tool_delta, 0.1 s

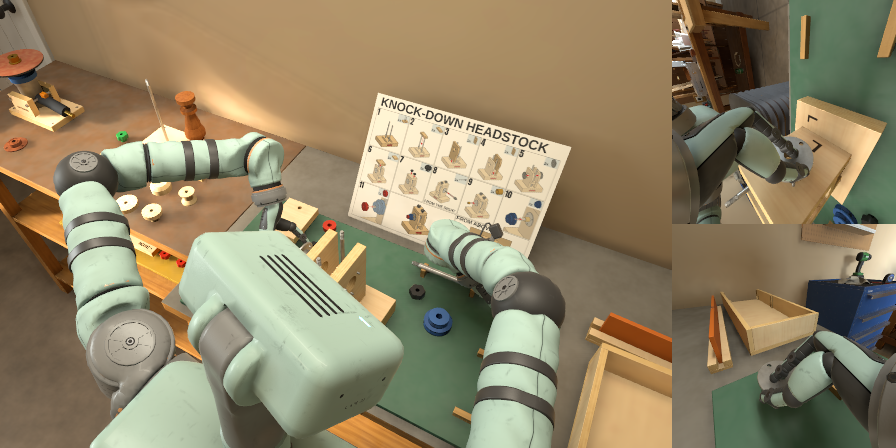R 330 833 527, 70 71 7, 15 -5 -99, 30, tips 13 9 105, 16 30 100, 5 74 106. L -99 758 617, 69 70 -20, 58 -36 73, 29, tips 15 -10 105, 17 -30 101, 5 -73 105. Base. Camera 908, -2 74 68, 100 3 0

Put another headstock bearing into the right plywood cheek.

R487495458506481510485t500514498i500501501m500485498 L493499508500500500485t499484497i500499500m500514498 B500500500
